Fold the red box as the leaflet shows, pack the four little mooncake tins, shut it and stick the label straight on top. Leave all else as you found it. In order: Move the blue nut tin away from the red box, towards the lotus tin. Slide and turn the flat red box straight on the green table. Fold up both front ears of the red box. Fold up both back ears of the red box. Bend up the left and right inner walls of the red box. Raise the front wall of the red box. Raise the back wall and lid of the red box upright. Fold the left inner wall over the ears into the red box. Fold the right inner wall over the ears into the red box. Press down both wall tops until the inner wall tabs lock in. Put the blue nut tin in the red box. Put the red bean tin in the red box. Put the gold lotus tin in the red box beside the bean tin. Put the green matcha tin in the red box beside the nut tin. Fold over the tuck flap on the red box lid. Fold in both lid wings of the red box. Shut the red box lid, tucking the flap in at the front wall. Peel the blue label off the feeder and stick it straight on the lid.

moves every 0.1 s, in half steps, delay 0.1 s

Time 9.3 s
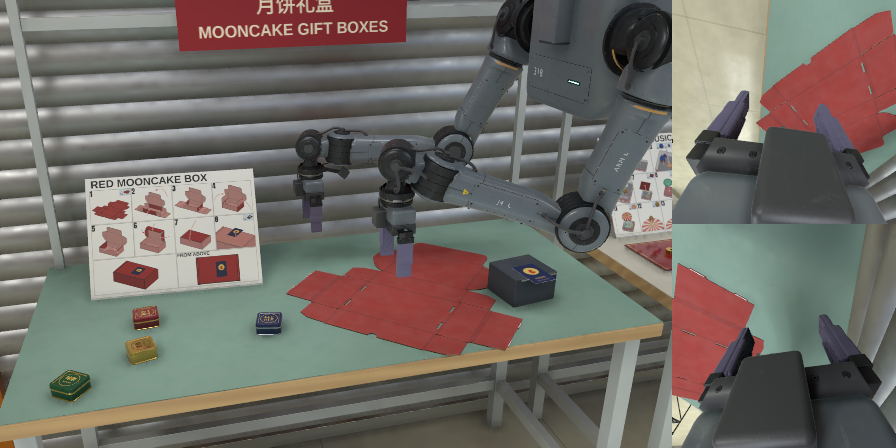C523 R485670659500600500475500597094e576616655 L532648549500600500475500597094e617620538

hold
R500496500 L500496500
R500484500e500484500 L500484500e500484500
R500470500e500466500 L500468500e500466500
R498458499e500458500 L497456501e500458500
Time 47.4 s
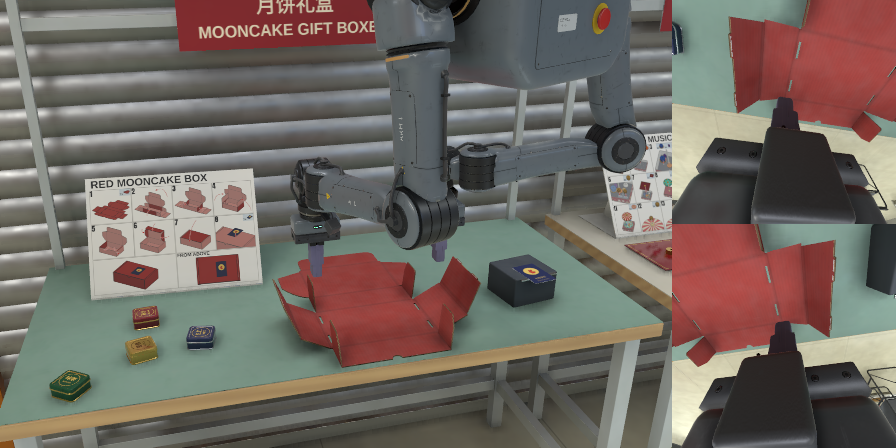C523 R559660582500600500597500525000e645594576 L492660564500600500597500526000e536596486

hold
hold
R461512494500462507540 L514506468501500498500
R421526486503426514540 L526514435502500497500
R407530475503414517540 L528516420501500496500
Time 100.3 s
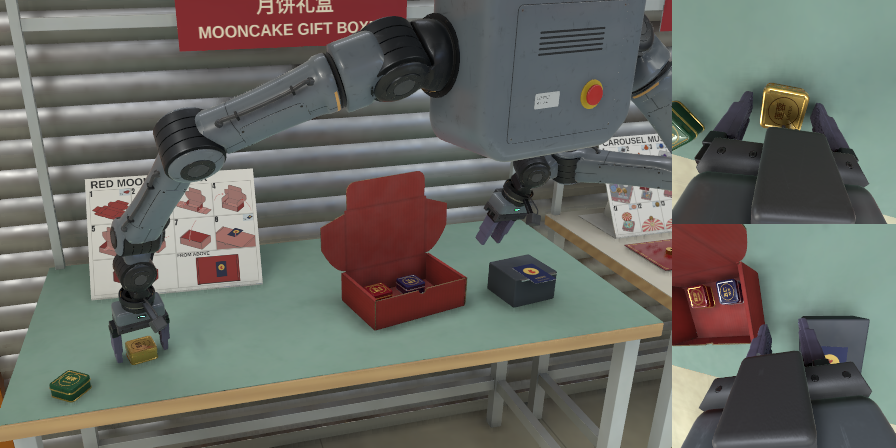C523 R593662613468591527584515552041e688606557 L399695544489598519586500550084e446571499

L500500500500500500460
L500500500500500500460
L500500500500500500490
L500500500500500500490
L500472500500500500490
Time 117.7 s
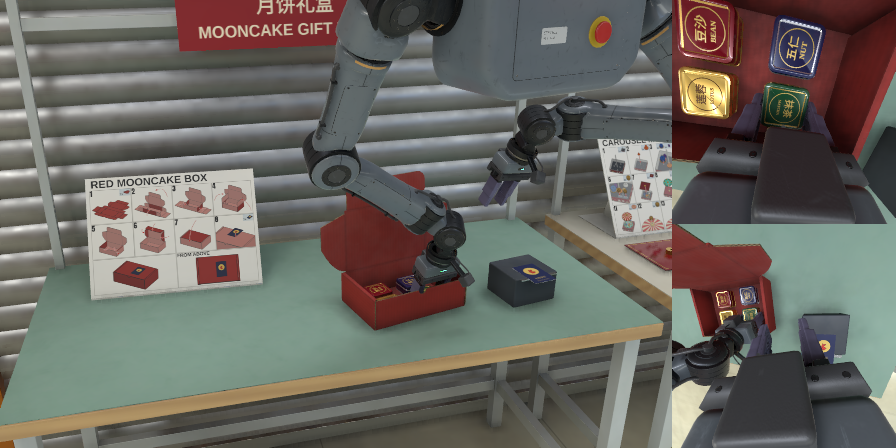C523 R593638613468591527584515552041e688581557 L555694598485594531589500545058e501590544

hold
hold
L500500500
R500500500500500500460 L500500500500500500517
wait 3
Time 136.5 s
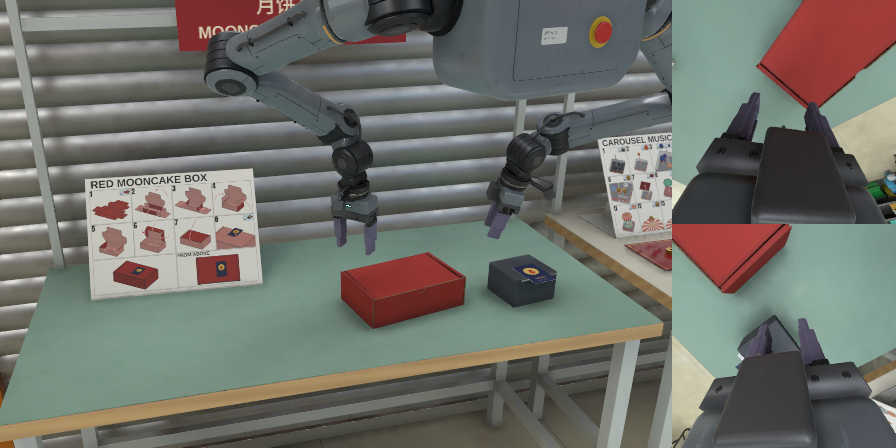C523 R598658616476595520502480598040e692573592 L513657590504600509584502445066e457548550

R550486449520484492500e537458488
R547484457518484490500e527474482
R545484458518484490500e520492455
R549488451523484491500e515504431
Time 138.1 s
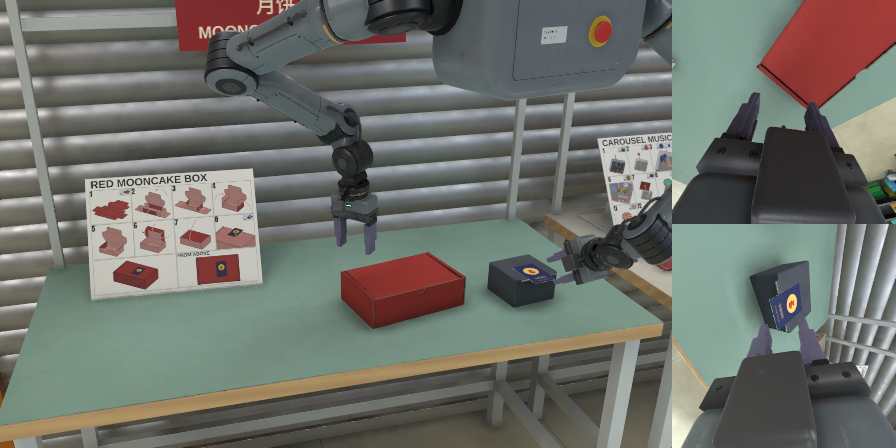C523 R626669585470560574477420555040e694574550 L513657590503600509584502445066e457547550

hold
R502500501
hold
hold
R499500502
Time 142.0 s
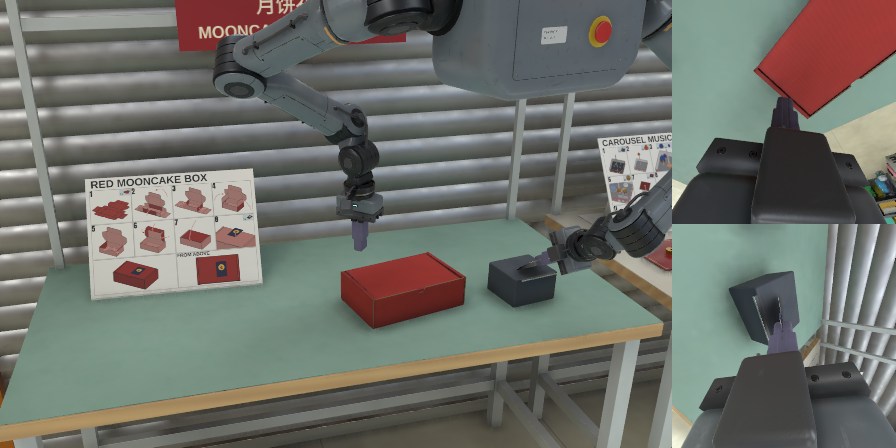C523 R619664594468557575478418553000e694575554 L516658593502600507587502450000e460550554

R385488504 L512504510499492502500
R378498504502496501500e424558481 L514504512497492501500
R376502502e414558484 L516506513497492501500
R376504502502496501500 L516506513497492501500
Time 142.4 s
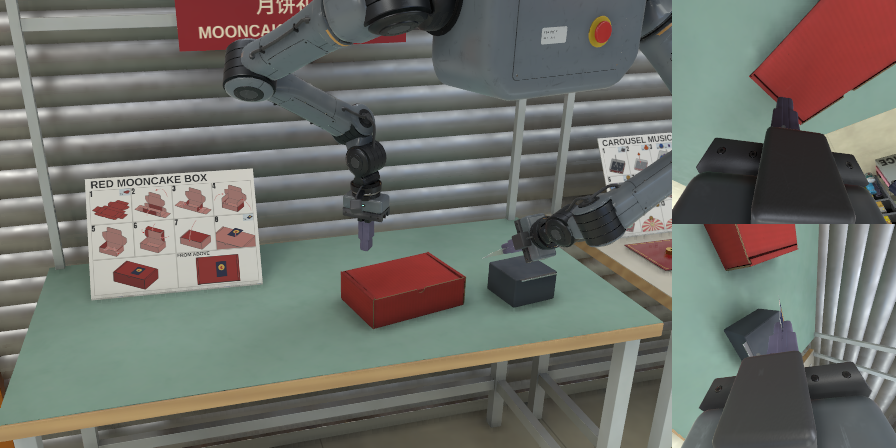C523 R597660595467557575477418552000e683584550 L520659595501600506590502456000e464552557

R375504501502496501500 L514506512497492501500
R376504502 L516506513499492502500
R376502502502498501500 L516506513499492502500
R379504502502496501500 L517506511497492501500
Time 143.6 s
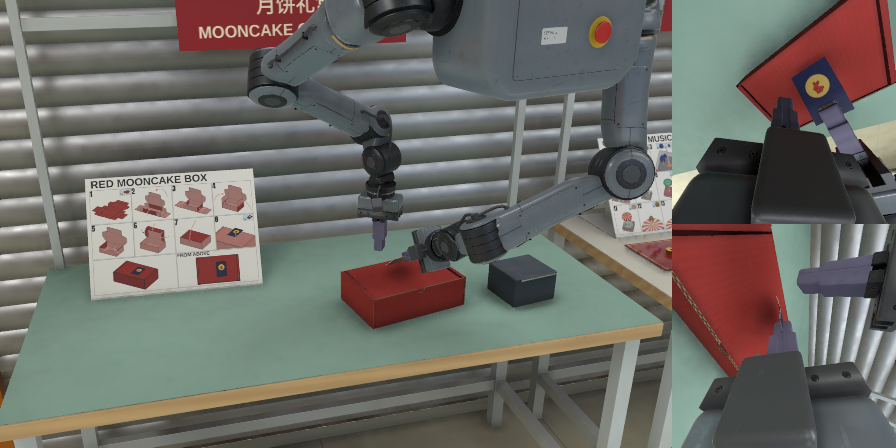C523 R543665596462551577477414546000e637599545 L527662601499600502595501468000e473556564

R505542492508500503500 L543528519e546518525
R507548490509502504500 L554534524e557520530
R504542491511502505500 L548536522
R502524494 L527542510
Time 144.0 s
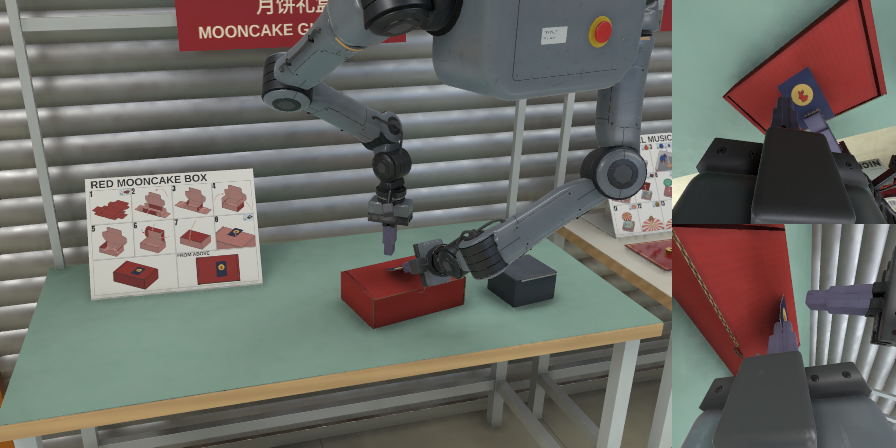C523 R544672595461547579479412542000e631598544 L535667605500600502595501468000e482560568

L509546501
L501540498
L500528500
L499516502
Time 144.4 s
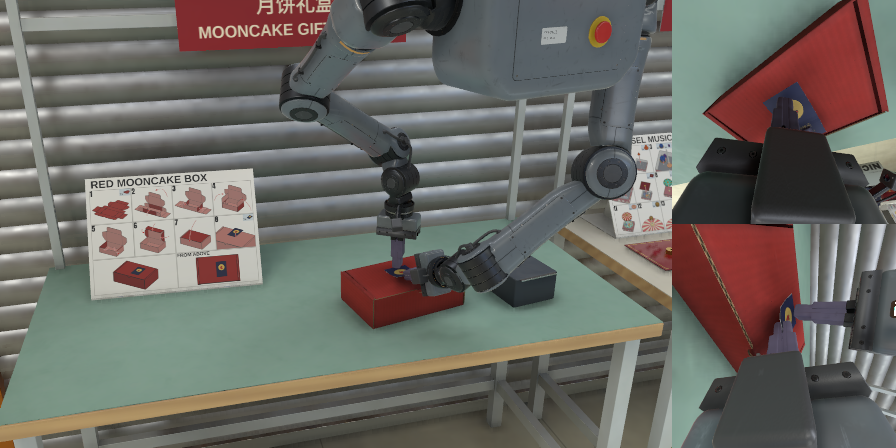C523 R544675594461544581481410539000e628598544 L538676606499600502595501468000e488565569

L500512500
hold
hold
R500496500500498500514
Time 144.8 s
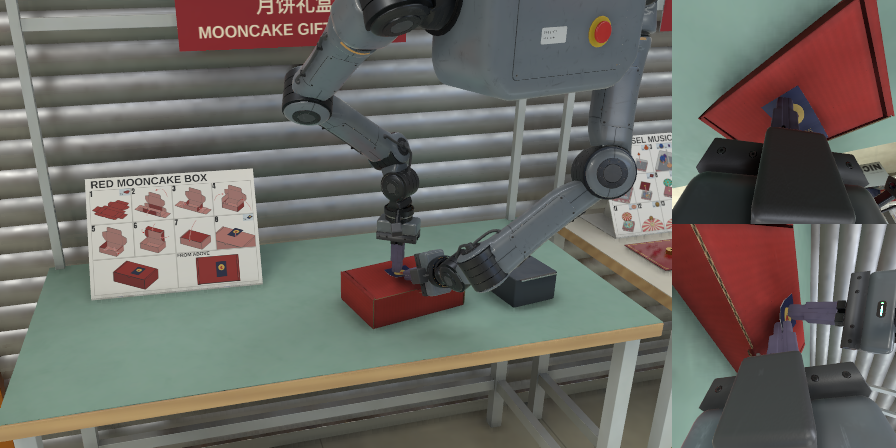C523 R544675594461544581481410539000e628598544 L538678606499600502595501468000e489566569

R500494500
R499496497500500500500
hold
hold
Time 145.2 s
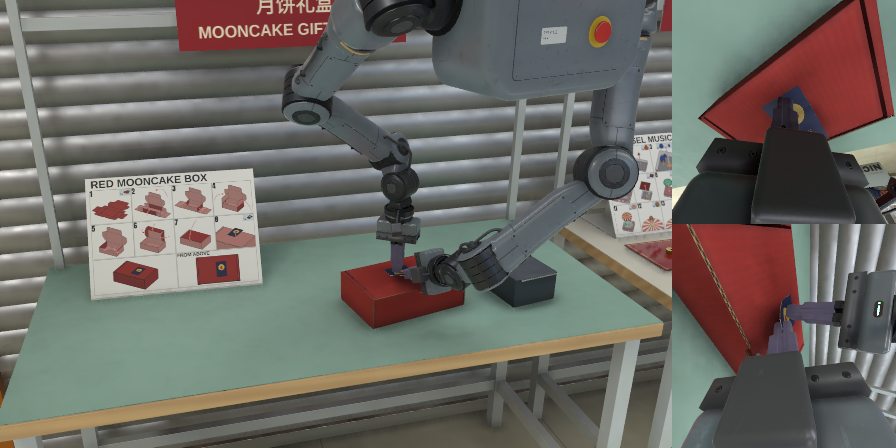C523 R544675594461544581481410539000e629598544 L538678606499600502595501468000e489566569

R507496490
R532476462497500498500
R562456435493500496500 L501504498
R589448434489500495500e611484480 L504490491
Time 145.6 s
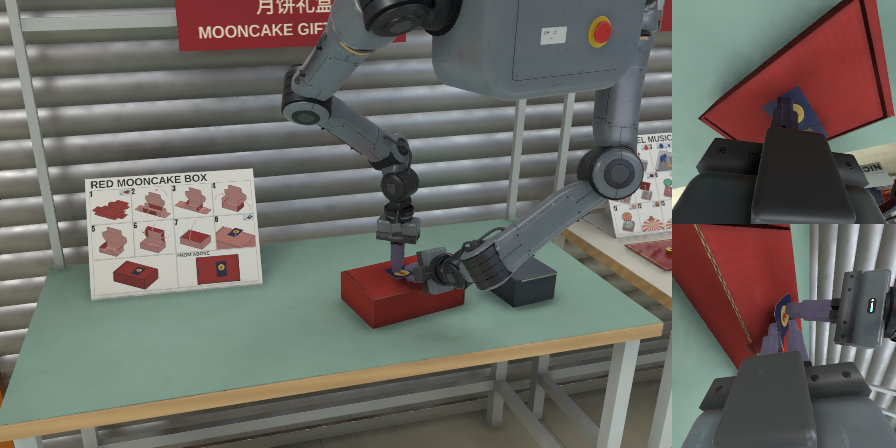C523 R546672590461545580480411540014e633598542 L538678606500600502595501467000e489566569

R602444450487500494500 L509476482
R608444459487500494500 L514482476
R602448462487500494500 L516500468
R563468474 L512516474e504508498
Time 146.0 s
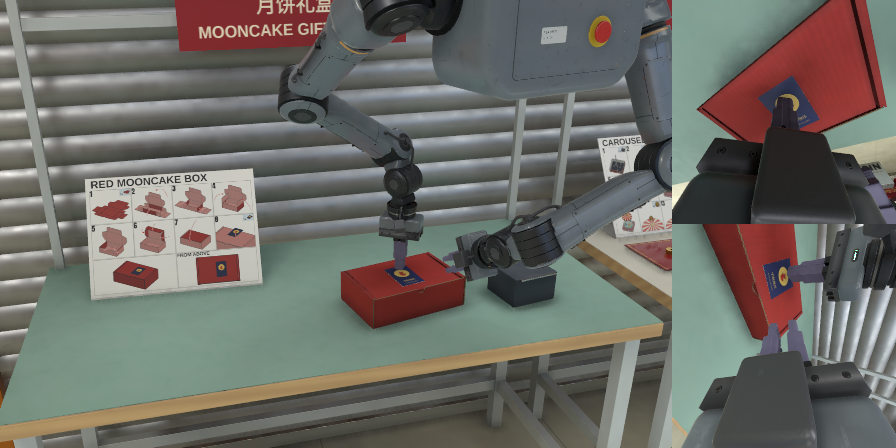C523 R568660578463554575476416549014e659592539 L540675603499600502595501468000e487565568

R520490494 L503520492
L494514501
L498506499
L505488492
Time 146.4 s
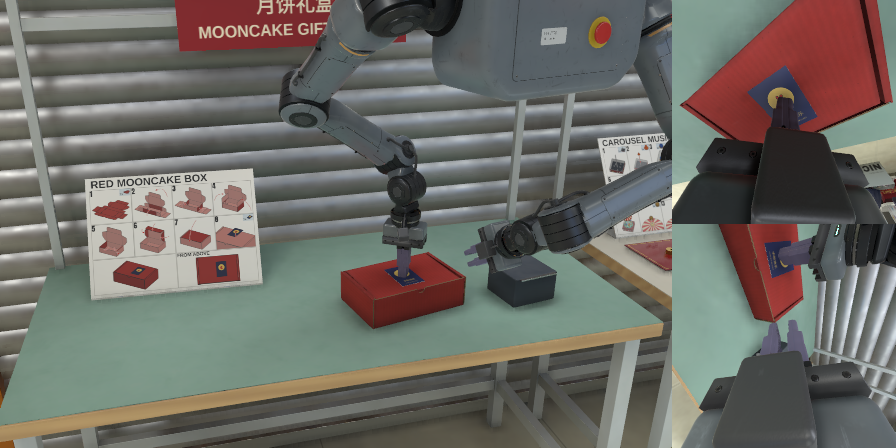C523 R575656575463557574475418551014e667589538 L541679599499600502595501468000e488567567

L509476482
L513482473
L516500468
L511516476
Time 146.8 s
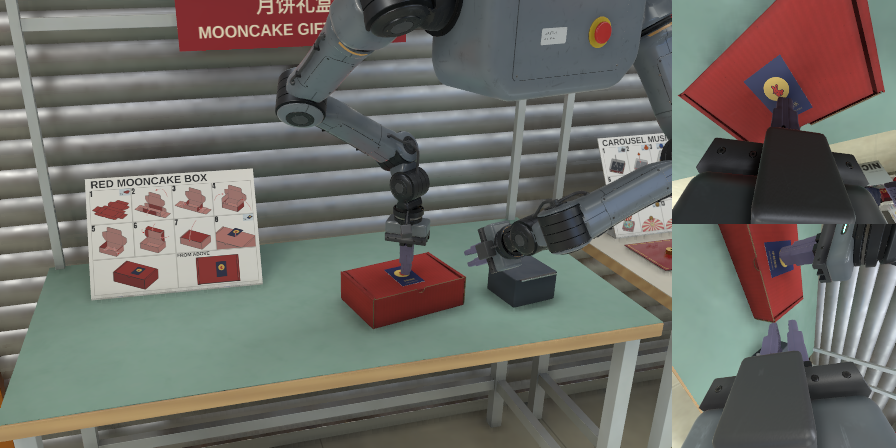C523 R576656575464557574475418551014e667589538 L543675596499600502595501468000e486566566

L503522492
L500518500
hold
L500486500
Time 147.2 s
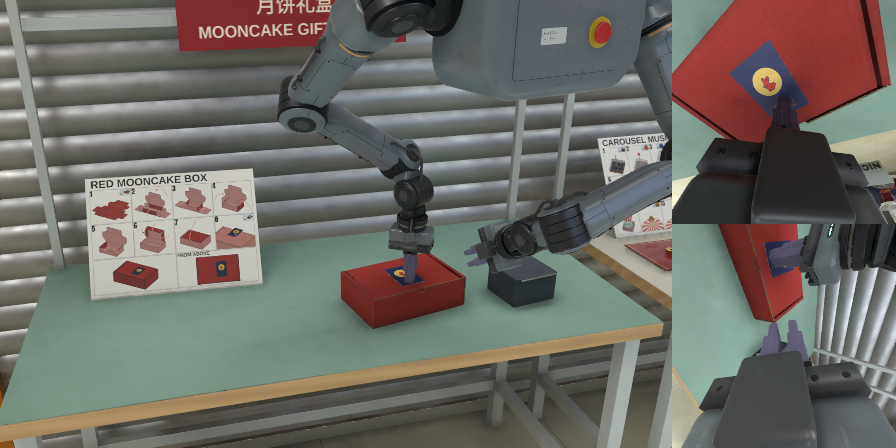C523 R576656575464557574475418551014e667589538 L545679593499600502595501468000e488569565

L500470500e490484508
L499474502
hold
hold
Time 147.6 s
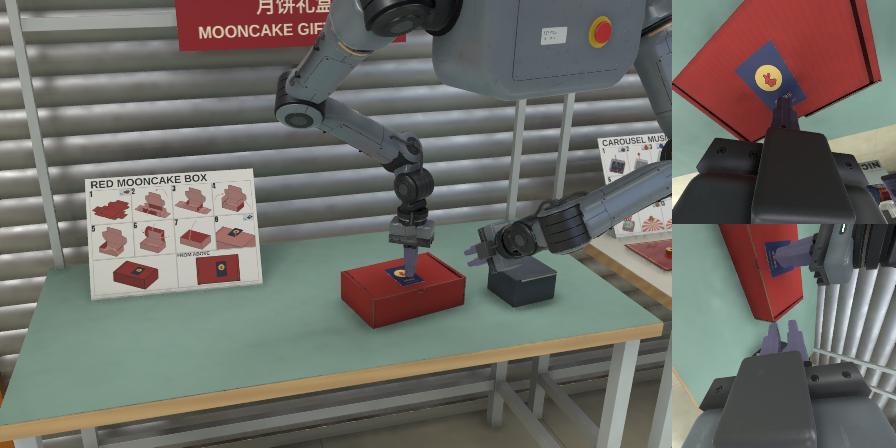C523 R576656575464557574475418551014e667589538 L545675593499600502595501468000e486567566

hold
R500500500500500500540 L484458487500500500540
R500500500500500500540 L467420471500500500540
R497500498500500500540 L446422455502500501540
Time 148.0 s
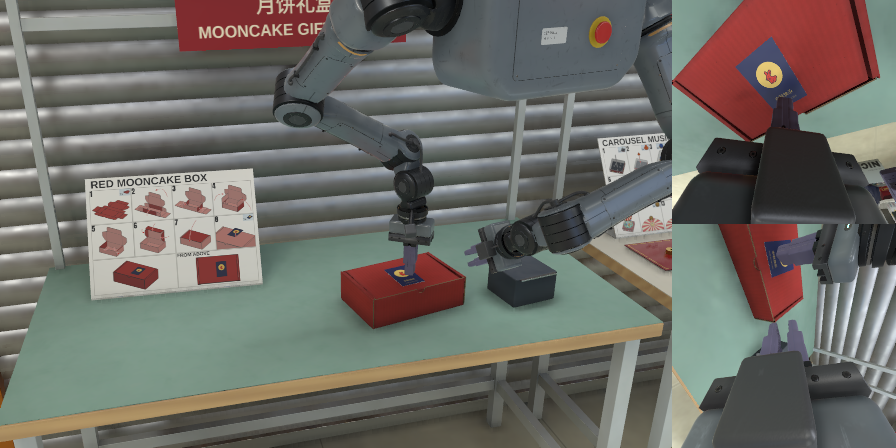C523 R576656575464557574475418551014e667589538 L544671592500600502595501468000e483565565

R498500499500500500540 L435442443500500500540e423458461
R501500498498500499540 L426454434499500502540
R500500500500500500540 L420460433499500502540
R500500500500500500535 L420462428498500499540
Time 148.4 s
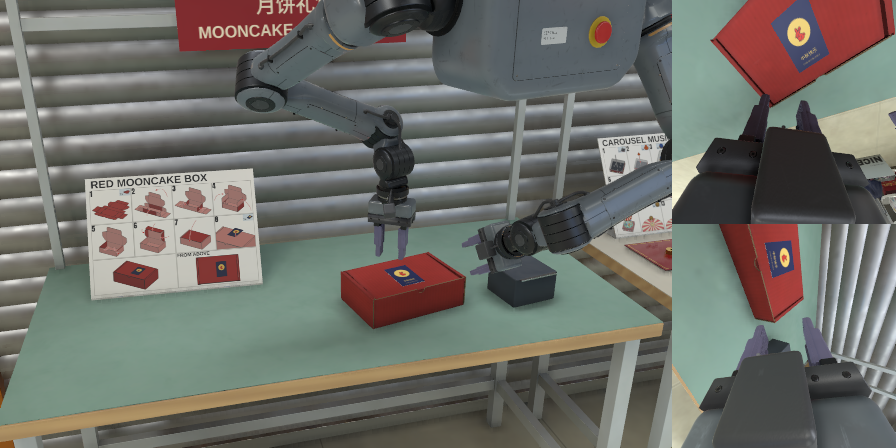C523 R576656575464557573475418552059e667589538 L530656580499600503595502468048e466556557

L426464434498500499532
L456478461e463470454
L488494490
hold
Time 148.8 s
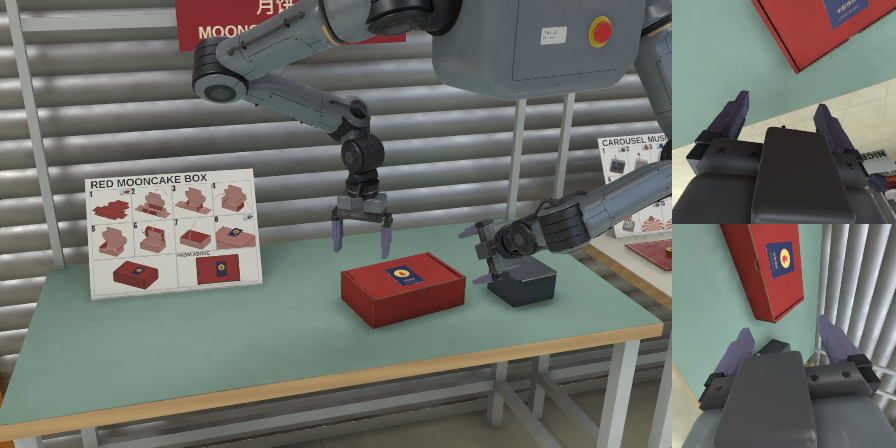C523 R575656574463558573475418552094e667589538 L515649567499600502595501468094e453548541

hold
hold
hold
hold
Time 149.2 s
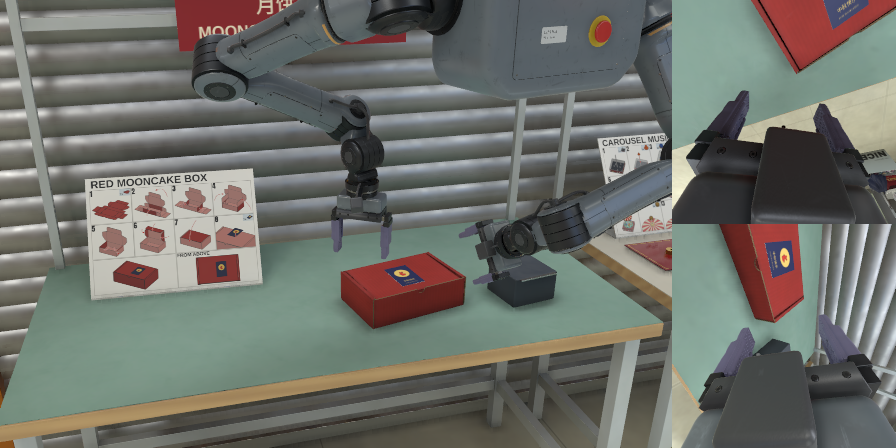C523 R576656575464557573475418552094e667589538 L515649567499600502595501468094e453548542

hold
hold
hold
hold
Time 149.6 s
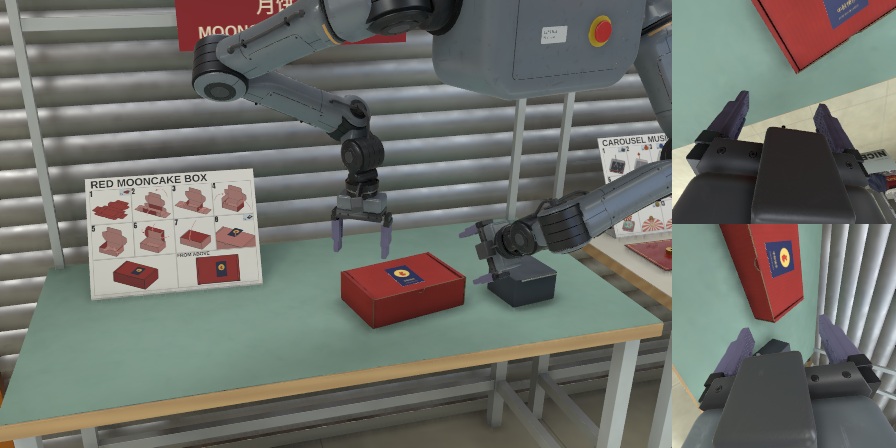C523 R576656575464557573475418552094e667589538 L515649567499600502595501468094e453548542

hold
hold
hold
hold
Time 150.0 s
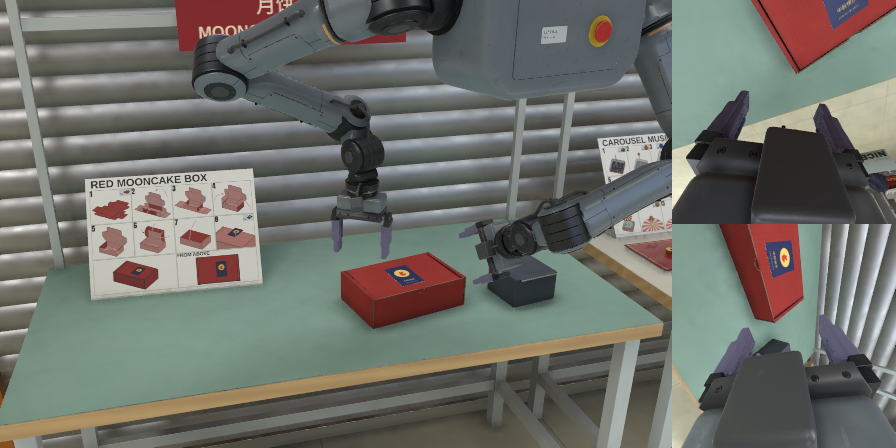C523 R576656575464557573475418552094e667589538 L515649567499600502595501468094e453548542

done
